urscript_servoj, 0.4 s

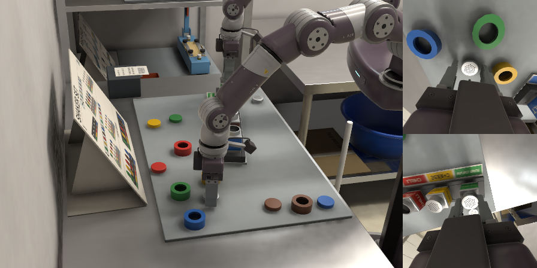R joints -3 38 28 77 1 36 -3, 513 -162 114, 2 1 -100, 10 -99 -1, 37. L joints 23 66 18 53 0 43 -21, 540 396 30, 1 0 -100, 4 -100 0, 54. Torso joints 753. Base. Camera 518 1411 796, 4 -86 -51, -100 -6 2
servoj([-0.0539, 0.6675, 0.4825, 1.3473, 0.0125, 0.6261, -0.0587]) # right
rq_move(154) # right
servoj([0.4073, 1.1460, 0.3058, 0.9259, 0.0003, 0.7554, -0.3709]) # left
rq_move(108) # left
set_torso([0.753])
set_base([0.000, 0.000, 0.0000])

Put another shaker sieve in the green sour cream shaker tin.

servoj([-0.0528, 0.6686, 0.4832, 1.3473, 0.0122, 0.6256, -0.0596]) # right
rq_move(108) # right
rq_move(162) # left
